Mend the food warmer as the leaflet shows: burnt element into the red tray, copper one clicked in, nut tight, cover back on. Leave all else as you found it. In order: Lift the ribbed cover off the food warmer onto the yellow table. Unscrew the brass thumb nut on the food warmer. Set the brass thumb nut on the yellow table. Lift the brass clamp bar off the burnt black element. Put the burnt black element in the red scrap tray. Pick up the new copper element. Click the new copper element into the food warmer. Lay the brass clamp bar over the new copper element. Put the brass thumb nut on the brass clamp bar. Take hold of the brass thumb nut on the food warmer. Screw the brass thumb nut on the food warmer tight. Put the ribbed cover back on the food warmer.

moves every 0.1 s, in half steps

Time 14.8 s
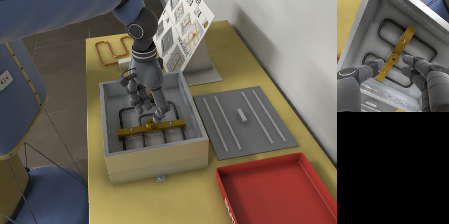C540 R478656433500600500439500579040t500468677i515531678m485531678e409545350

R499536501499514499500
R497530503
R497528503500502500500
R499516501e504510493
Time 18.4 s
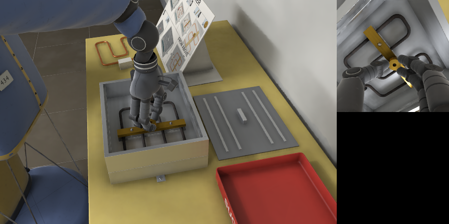C540 R477663434500600500457500410017t500480676i515520678m485520678e408539356

R497494500500412500500e491484508
R497494500500410500500
R499494499500410500500
R499494499500412500500t500521491i500485494m500484494e488486511
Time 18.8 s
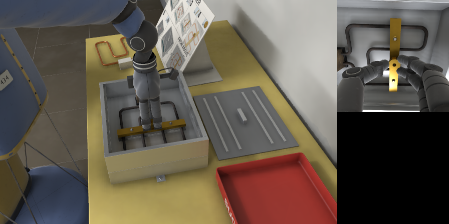C540 R477663434500600500524500403017t500480676i515519678m485520678e407536358

R499494499500412500500t500508497i500495498m500495498
R500494500499412499500t500499500i500501500m500501500
R500496500499420499500t500499500i500502500m500503500e509516483
R500496500500432500500t500498499i500503500m500504500e522544462
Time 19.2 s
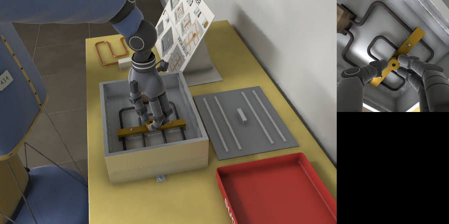C540 R477662434500600500577499437022t500477677i515521678m485522678e405535359

R500498500500460500500t500498499i500505500m500504500e520540469
R499498501500486500500t500496499m500504500
Rt500496500i500503500
hold
